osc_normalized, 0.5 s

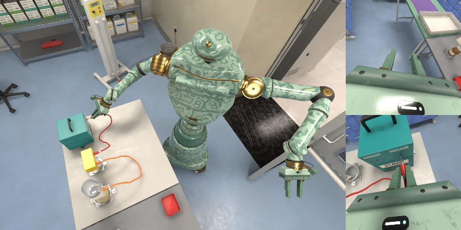R 290 -625 126, 51 -56 -66, -74 -67 -1, 15. L 463 520 306, 78 26 -57, 31 -95 0, 40. Base. Camera 774 19 1162, -53 -13 -84, -29 96 4

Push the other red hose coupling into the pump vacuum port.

[0.053, -0.056, 0.001, 0.000, 0.000, 0.000, 1.00, 0.000, 0.000, 0.000, 0.000, 0.000, 0.000, 0.26, 0.000, 0.000, 0.000]
